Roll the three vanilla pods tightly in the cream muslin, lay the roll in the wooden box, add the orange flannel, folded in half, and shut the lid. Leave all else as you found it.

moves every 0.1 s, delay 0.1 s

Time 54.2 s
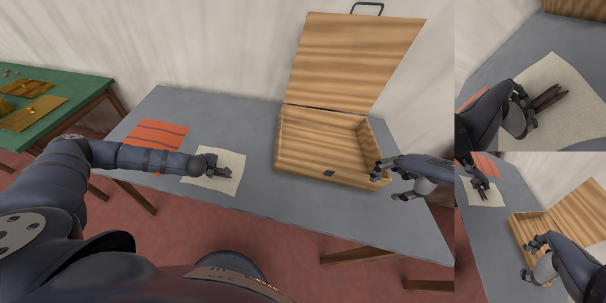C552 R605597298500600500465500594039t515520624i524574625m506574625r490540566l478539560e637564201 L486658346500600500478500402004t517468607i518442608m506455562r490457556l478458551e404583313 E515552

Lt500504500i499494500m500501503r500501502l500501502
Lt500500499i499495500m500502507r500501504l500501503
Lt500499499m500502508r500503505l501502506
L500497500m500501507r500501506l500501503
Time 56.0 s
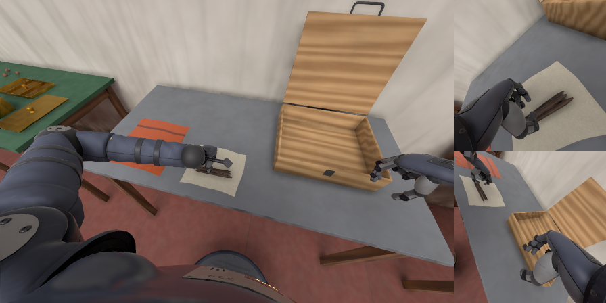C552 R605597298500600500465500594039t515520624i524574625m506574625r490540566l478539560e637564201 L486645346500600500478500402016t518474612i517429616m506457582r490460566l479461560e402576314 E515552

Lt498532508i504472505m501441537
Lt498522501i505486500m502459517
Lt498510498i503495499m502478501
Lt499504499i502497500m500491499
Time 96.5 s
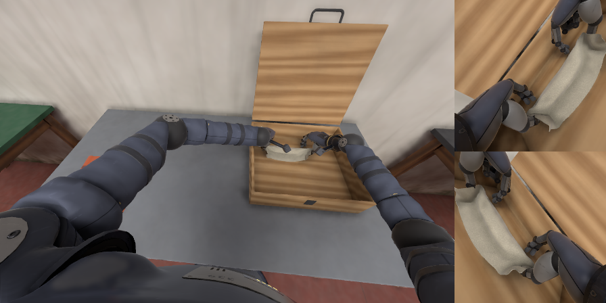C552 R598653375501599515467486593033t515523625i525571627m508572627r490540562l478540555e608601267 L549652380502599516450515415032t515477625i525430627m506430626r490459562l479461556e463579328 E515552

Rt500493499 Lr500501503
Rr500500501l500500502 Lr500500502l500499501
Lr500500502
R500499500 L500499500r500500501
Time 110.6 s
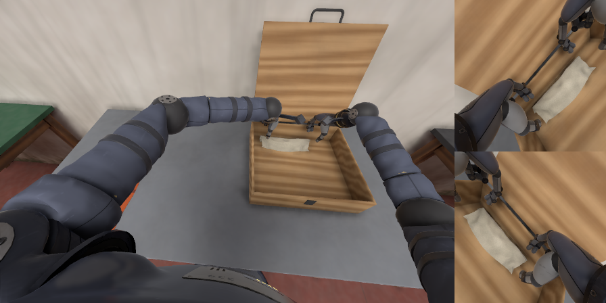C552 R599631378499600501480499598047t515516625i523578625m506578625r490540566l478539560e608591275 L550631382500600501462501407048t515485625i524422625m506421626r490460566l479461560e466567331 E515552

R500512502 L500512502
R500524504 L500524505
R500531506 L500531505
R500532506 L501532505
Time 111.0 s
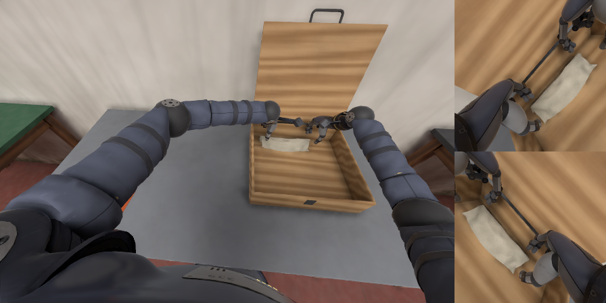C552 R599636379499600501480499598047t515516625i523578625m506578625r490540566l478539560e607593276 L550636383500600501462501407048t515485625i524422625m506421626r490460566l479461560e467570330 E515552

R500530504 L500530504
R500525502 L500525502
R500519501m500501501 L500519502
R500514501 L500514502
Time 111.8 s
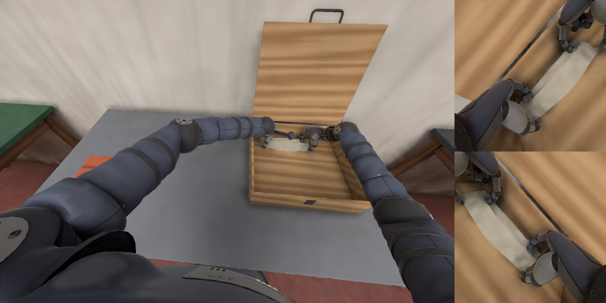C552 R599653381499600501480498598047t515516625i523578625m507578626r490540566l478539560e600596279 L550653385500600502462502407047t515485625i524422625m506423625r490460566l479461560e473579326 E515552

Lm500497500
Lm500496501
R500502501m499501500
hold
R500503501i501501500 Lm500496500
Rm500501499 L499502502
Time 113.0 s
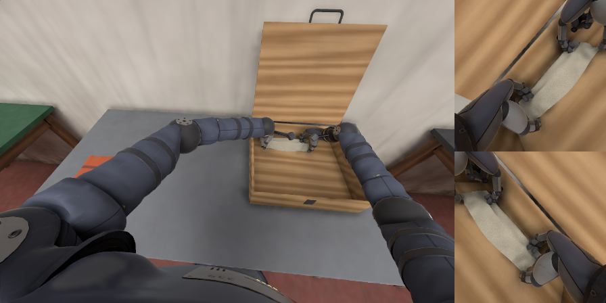C552 R599653381499600502480498598047t515515625i524578625m506578625r490540566l478539560e600596279 L550653385501600502462502408048t515485625i524421625m506421625r490460566l479461560e473580326 E515552

Rm500503501 Li501501500
Ri499500501
hold
Ri499500500 Li500501500
Lm500497500
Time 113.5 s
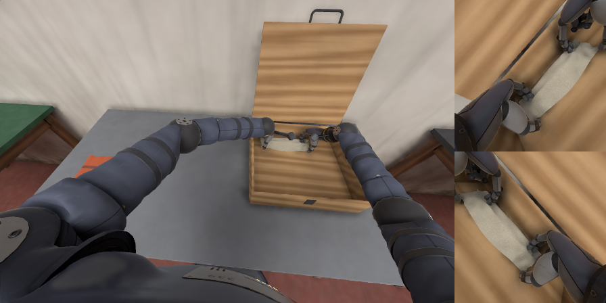C552 R599653381499600502480498598048t515515625i523578626m506579626r490540566l478539560e600597279 L550653385501600502462502408048t515485624i524422625m506421625r490460566l479461560e473580326 E515552

hold
hold
R499502496i501500500 L498502497
R499502490m500501499 L497503491
R499502486m500499500 L498503486m500499500
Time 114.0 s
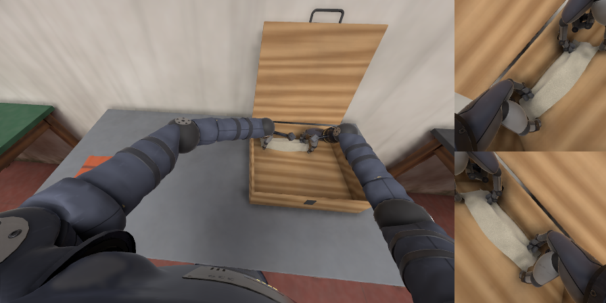C552 R599654379500600502480498598049t515515625i523579625m506580626r490540566l478539560e601597277 L550653384501600502462502407050t515485624i524421625m506419625r490460566l479461560e472580326 E515552

R499501484 L498502483m500502500
R499501484 L498503482i500503500m500503500
R499501485m500499500 L499502484
R499495489i500499500 L499496488
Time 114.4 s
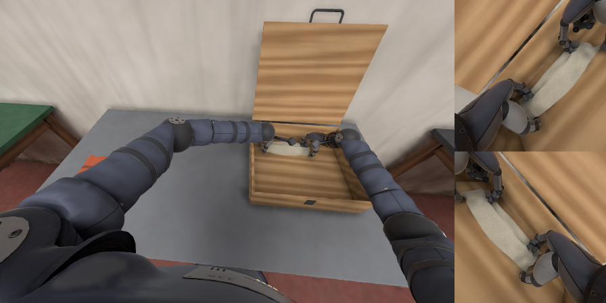C552 R598654373500600502480498598049t515515625i524579625m506579626r490540566l478539560e605600271 L549653377501600502462502407049t515485624i524421625m506421625r490460566l479461560e468580327 E515552

R499488495 L499489493
R501483502 L500483501
R501482507 L501482507i500499500e501487504
R501486512 L501487512
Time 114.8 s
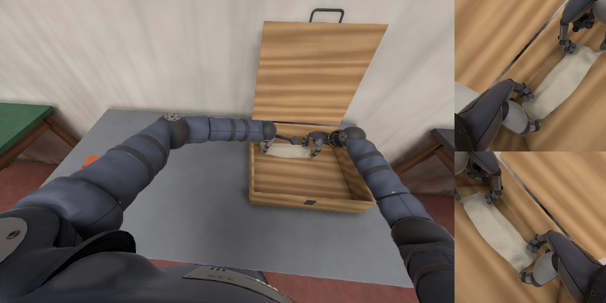C552 R598648371500600501480499598048t515515625i524578625m506579626r490540566l478539560e608600268 L549648376501600501462501407047t515485624i524423625m506422625r490460566l479461560e465578328 E515552

R501491513 L501492513
R500495509 L501496509i500499500
hold
L500499499
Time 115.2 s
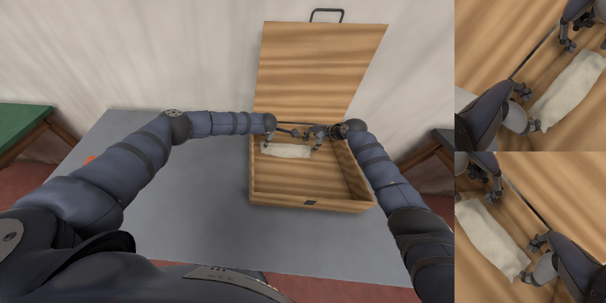C552 R598645375499600501480499598048t515515625i524578625m506579626r490540566l478539560e606597272 L549645380500600501462501407048t515485624i524422625m506422625r490460566l479461560e467575328 E515552

hold
hold
hold
R497503499507501499500 L503503498507499499500
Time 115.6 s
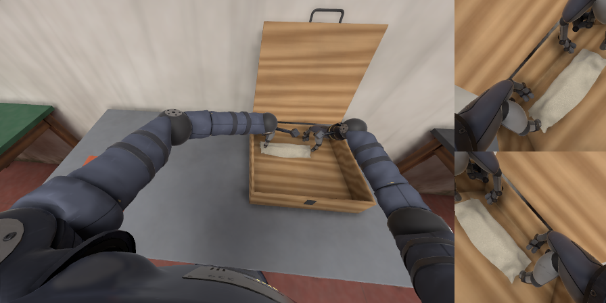C552 R598645375500600501480499598048t515515625i524578625m506579626r490540566l478539560e606597272 L549645380500600501462501407048t515485624i524422625m506422625r490460566l479461560e467575329 E515552

R493505497515502499500 L506505495514498498500
R490506494519503499500 L509506492519498498500
R489506494521503499500 L511506493521497498500
R491508496518502499500 L509508494518498498500
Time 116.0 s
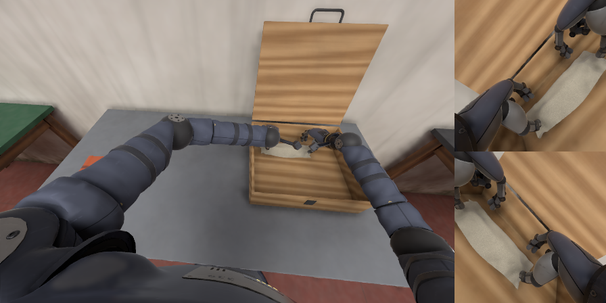C552 R595647375502597523483477596048t515515625i524578625m506579626r490540566l478539560e608604263 L552647379502597523465523409048t515485624i524422625m506422625r490460566l479461560e467578327 E515552

R494508498512501499500 L505508496512499498500e508509494
R496509499506501499500 L502509499506499499500
R498509500 L501509500
R500506500
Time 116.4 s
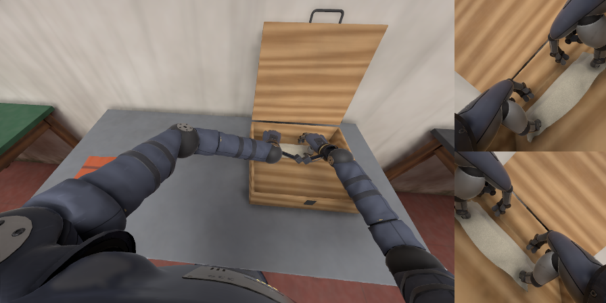C552 R593650374503592538484463591048t515515625i524578625m506579626r490540566l478539560e606611255 L555650378504592538468537413048t515485624i524422625m506422625r490460566l479461560e471583324 E515552

hold
L499501501
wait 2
Rt500498500
R500502501
hold
Rt500498500
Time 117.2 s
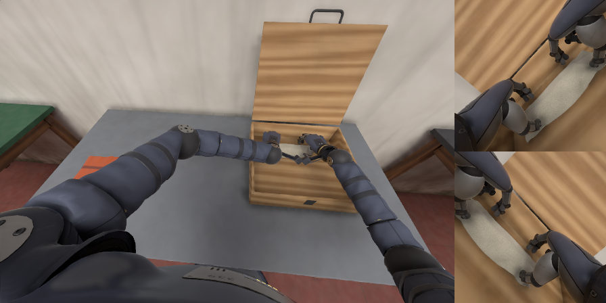C552 R593651375504592538484463592047t515516624i524578625m506579626r490540566l478539560e605611255 L555651378504592538468537413047t515484624i524422625m506422625r490460566l479461560e471584324 E515552

Lt499501500
Rt500497500
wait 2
R499502494 L500501494t499502500
R499502488 L499501488
R499502485 L498500485
R499502484 L499500484
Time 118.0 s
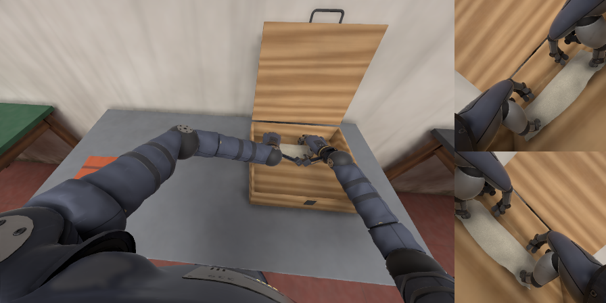C552 R593652372503592538484463592047t515517624i524578625m506579626r490540566l478539560e606612253 L554651375503592538468537413047t514484624i524422625m506422625r490460566l479461560e471584324 E515552

R498502485t500495501 L499501486
R499502487 L499501488t501502500
R500502492t501495501 L499501492
hold
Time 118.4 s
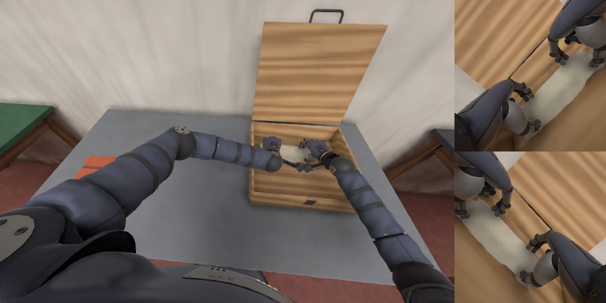C552 R592651366504592538484463591047t515517624i524578625m506579626r490540566l478539560e607614247 L554651369504592538468537413048t514485624i524422625m506422625r490460566l479461560e469586324 E515552

Rt501494500
hold
R500501500t501499500i500497500m500497500 L500500501t501498500i500503500m500503500
R501495500t501504500r500500499l500500499 L499493501t501496500i500502500m500502500l500500499
R504488501499500501500t501511499i499495500m500495499r500500497l501500497 L497486502499500500500t501489499i499505500m500505499r500500497l500500498e495488507
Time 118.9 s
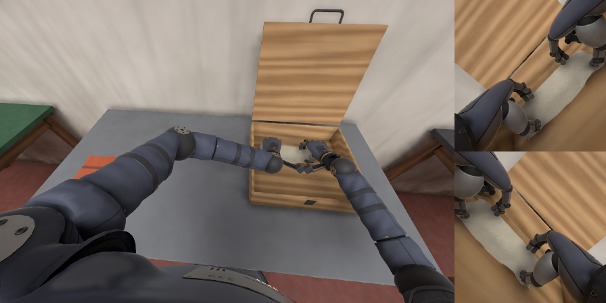C552 R592651365504593538484463592046t515516624i524577625m506577626r490540566l478539560e608614246 L554651368503592538468537413046t515484624i524423625m506423625r490460566l479461560e468586324 E515552

R506484507494499501500t501518497i499493499m500492498 L496485508493501501500t501483497i499508499m500507498l501500497
R508487513487498501500t500498500i499500500m500500499r500500501l500500501 L495488514487502502500t499501500i500501500m500500501r500500501l500500501
R510491518481497501500i500502500m500502501r500500502l500500502 L494492520482502502500i500498500m500498501r500500502
R510494520479497501500 L494494522480503502500t499510502l500500502
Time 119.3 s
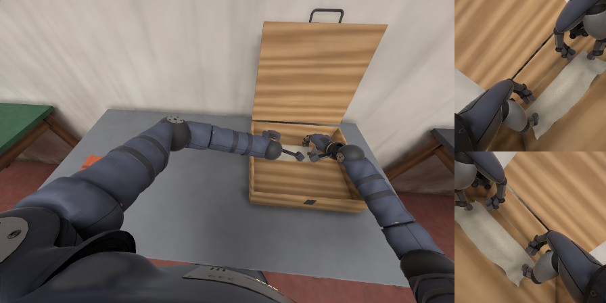C552 R594646368502596528483472595027t516529623i523571625m506571624r490540564l479539558e611608253 L552645372502596528466527410028t516472623i523429625m506428624r490460564l479461558e465579328 E515552

R508495517483498501500 L495495519483503502500i500498500
R505496511488498501500 L496496512487502501500
R503497505494499500500 L499497505493501500500
R501498501498500500500
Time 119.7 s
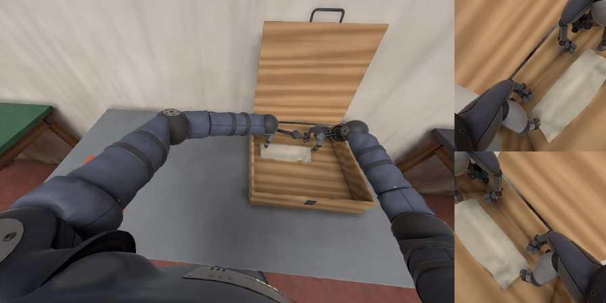C552 R598644374499600502480498598042t515518624i523575625m506575626r490540566l479539560e608598270 L550644378501600501462501408042t515482625i523425625m506425625r490460566l479461560e466575329 E515552

hold
hold
R499509501i500501500m500501500 L499510500
R499517501 L499518501
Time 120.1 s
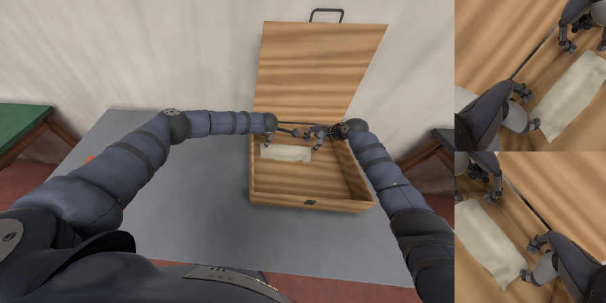C552 R598644374500600501480499598042t515518624i523575625m506575626r490540566l479539560e607597271 L550644379501600501462501408042t515482625i523425625m506425625r490460566l479461560e466575329 E515552

R498520501 L500520500
R499519500 L500518500e506505497
R500515500 L500514500e505505497
R500509500 L500508500e503504498
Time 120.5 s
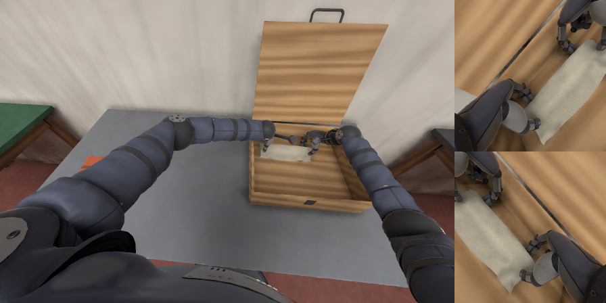C552 R598653374500600500480499598043t515518624i523576625m506576626r490540566l479539560e605599272 L549653379500600501462501408042t515482625i523425625m506425625r490460566l479461560e468579327 E515552

R499504500 L500505499
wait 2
Lt500501500
hold
Rt500505500i500495500m500494500 L500501501t500494500i500504500m500505500
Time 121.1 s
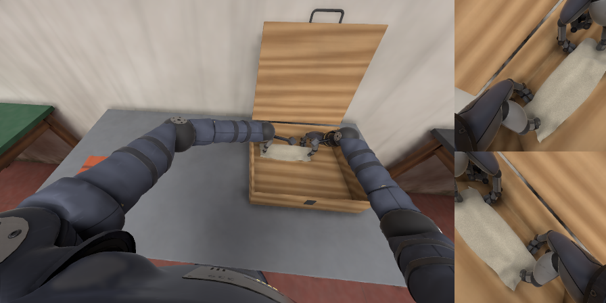C552 R598654375500600501480499598043t515518624i523576625m506576626r490540566l479539560e604600272 L550654379501600501462501408042t515482624i523425625m506425625r490460566l479461560e469580327 E515552

R500502500 Lt500495500
R500502501m500494500 L500501502i500504500m500505500
R500502502t500504500i500496500m500494500 Lt500495500i500504500m500505500
R500502502t500504500i500496500m500494500 L500501502i500504500m500505500
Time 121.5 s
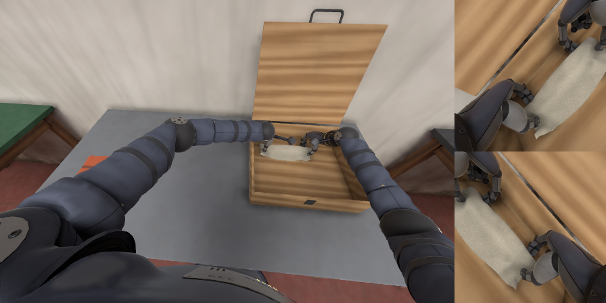C552 R598654375500600501480499598034t515521624i523571625m506570626r490540566l479539560e604600273 L550654379501600501462501408033t515478625i523429625m506430625r490460566l479461560e469580327 E515552

Rt500504500i500496500m500494500 L500501502t500495500i500504500m500505500
R500502501t500505500i500496500m500494500 L500501503t500495500i500505500m500505500
R500502502t500505500i500496500m500494500 Lt500495500i500505500m500505500
Rt500505500i500495500m500494500 L500501502t500495500i500505500m500505500
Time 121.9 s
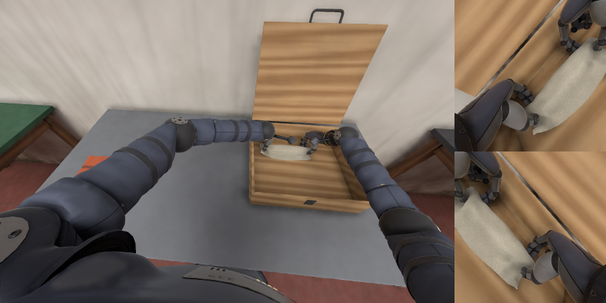C552 R598654376500600501480499598025t515524624i523566625m506562626r490540566l479539560e603600273 L550654380501600501462501408023t515473625i524433625m506436625r490460566l479461560e469580327 E515552

R501502501t500505500i500495500m500494500 L500501502t500495500i500505500m500505500
R501502502t500505500i500495500m500494500 L501501502t500494500i500505500m500505500
Rt500506500i500495500m500494500 L501501502t500494500i500505500m500506500
R500503502t500506500i500495500m500494499 L500502502t500493500i500506500m500506500
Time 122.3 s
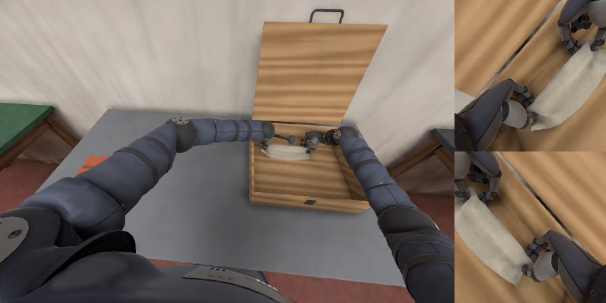C552 R598654376500600501480499598014t515529625i523561625m506555626r490540566l479539560e603599274 L550654381501600501462501408013t515469625i524438626m506442626r490460566l479461560e470580327 E515552

Rt500506500i500495500m500494500 L500502502t500492499i500506499m500506499
R500503501t500507500i500494500m500494500 L500502503t500491499i500507499m500506499
R500503502t500507500i500494500m500496500 Lt500491499i500508499m500506499
R501503502t500504499i500493499 L500502502t500497499m500506500
